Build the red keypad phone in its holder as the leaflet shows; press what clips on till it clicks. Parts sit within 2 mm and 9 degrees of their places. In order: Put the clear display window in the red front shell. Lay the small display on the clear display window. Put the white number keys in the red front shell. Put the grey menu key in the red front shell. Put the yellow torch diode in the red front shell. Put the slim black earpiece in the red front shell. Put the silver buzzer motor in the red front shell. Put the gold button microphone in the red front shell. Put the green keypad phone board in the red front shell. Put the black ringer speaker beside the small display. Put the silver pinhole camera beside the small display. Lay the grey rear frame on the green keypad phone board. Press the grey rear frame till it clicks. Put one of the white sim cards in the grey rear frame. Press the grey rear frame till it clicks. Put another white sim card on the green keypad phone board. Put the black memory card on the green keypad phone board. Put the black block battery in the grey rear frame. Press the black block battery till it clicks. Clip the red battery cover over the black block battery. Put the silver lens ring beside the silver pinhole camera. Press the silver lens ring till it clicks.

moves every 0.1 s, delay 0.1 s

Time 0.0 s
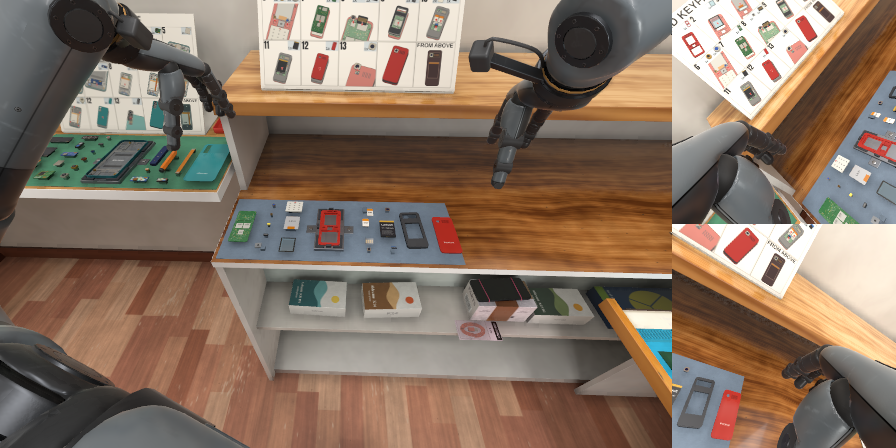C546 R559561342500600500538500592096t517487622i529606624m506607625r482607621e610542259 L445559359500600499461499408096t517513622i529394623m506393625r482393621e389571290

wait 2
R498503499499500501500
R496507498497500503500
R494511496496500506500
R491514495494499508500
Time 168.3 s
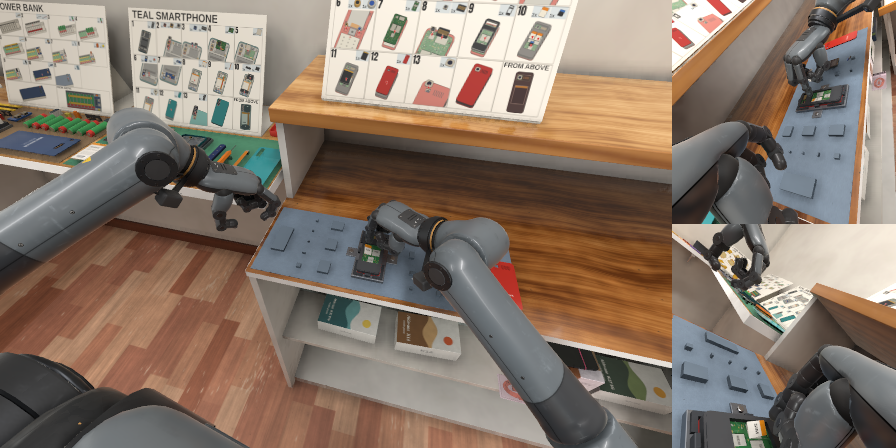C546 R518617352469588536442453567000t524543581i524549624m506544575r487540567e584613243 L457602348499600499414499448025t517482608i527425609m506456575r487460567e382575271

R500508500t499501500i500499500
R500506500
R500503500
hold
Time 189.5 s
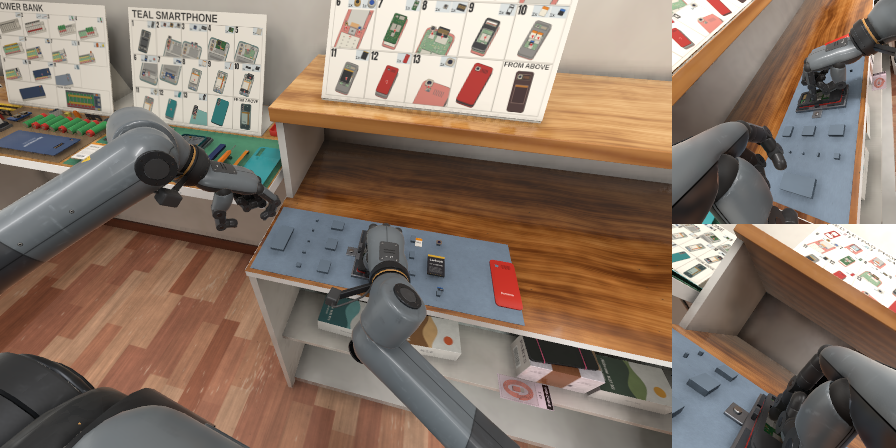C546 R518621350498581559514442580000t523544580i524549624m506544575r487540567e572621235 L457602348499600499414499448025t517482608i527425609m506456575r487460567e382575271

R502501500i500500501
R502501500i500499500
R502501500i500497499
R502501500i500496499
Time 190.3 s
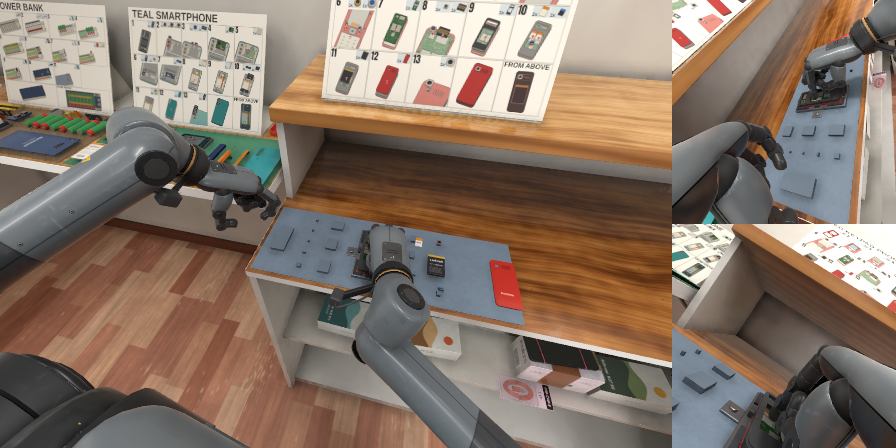C546 R520621350498581559514442580000t523544580i524548624m506544575r487540567e573621235 L458602348499600499414499448025t517482608i527425609m506456575r487460567e382575271

hold
R500500500i500497499
R500499500
R499498501i500497499
R497497501
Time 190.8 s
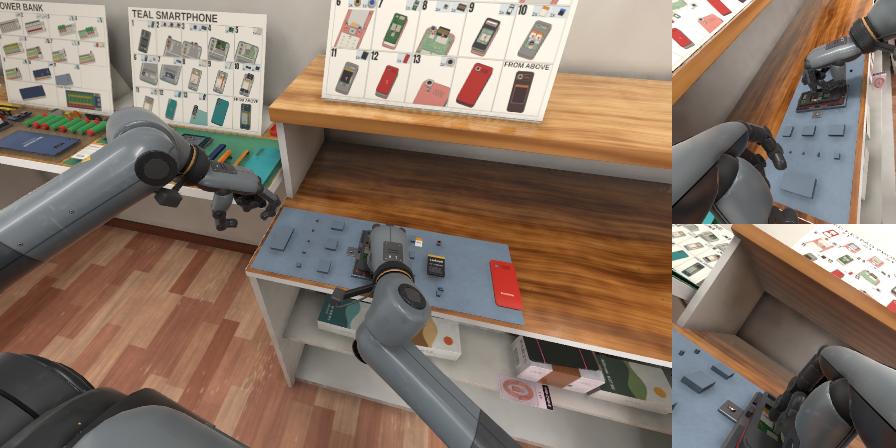C546 R519621350498581559514442580000t523544580i523547624m506544575r487540567e573621235 L457602348499600499414499448025t517482608i527425609m506456575r487460567e382575271

hold
Ri500499500
R500499500i500500499
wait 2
Ri500501500
hold
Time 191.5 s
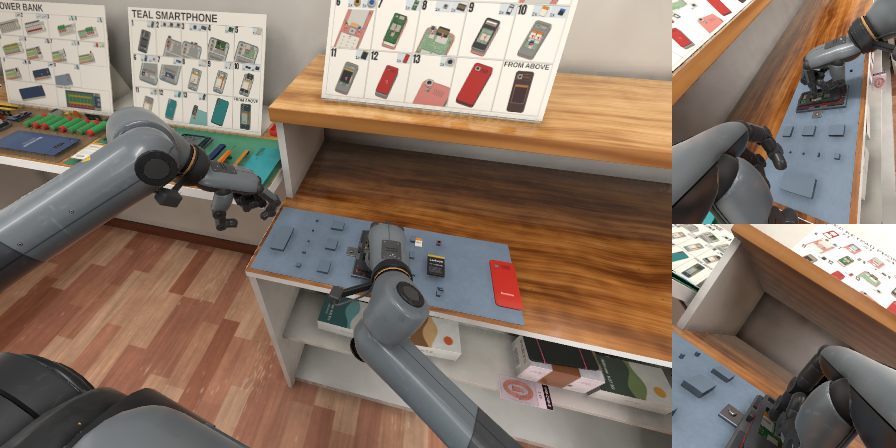C546 R519620350498581559514442580000t523544581i523547624m506544575r487540567e572621235 L457602348499600499414499448025t517482608i527425609m506456575r487460567e382575271

hold
R498500498
R497500497
R497501498
hold
R500502500
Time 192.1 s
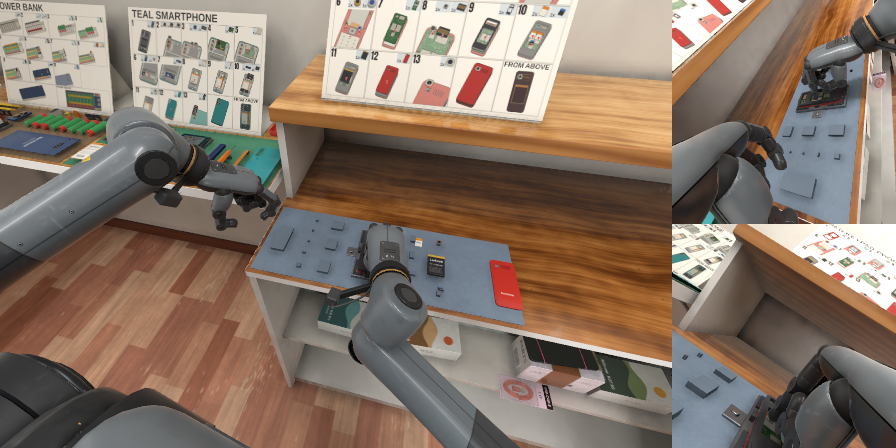C546 R518620349498581559514442580000t523544581i523547624m506544575r487540567e572621235 L458602348499600499414499448025t517482608i527425609m506456575r487460567e382575271

hold
R500501499500500499500
hold
R500500500
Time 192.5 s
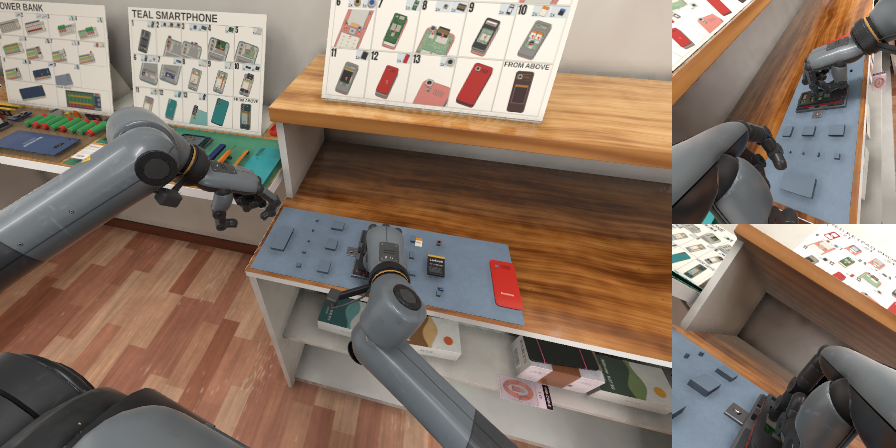C546 R518621349498581559514442580000t523544581i523547624m506544575r487540567e572621235 L457602348499600499414499448025t517482608i527425609m506456575r487460567e382575271

hold
Ri500501501
hold
hold
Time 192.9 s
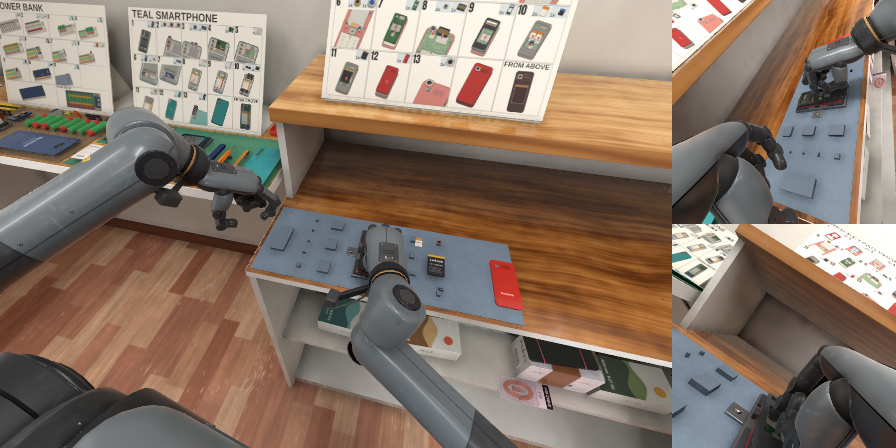C546 R518621349499581559514442580000t523544581i524548624m506544575r487540567e572621235 L457602348499600499414499448025t517482608i527425609m506456575r487460567e382575271

Ri500499500
Ri500501501
R500501500
Ri500499500
